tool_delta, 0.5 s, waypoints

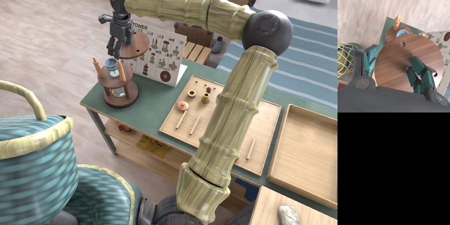R -223 651 756, -26 96 11, 41 1 91, 82. Camera 1065, -2 84 55, 100 2 0

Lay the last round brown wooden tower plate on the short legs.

R595481542503500488490
